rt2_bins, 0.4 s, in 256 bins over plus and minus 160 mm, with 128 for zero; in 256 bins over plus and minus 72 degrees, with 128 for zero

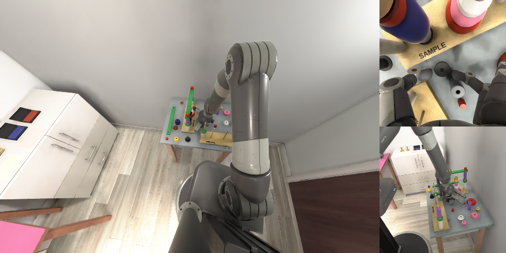R 487 246 26, 6 20 -98, 95 -31 0, 42, tips 0 -34 158, 30 124 157, 0 31 160, -30 124 157. Camera 2 177 871, 46 15 -88, 31 -95 0

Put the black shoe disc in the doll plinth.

0 128 129 116 128 128 128 204 128 133 128 128 128 128 128 124 128 128 128 128
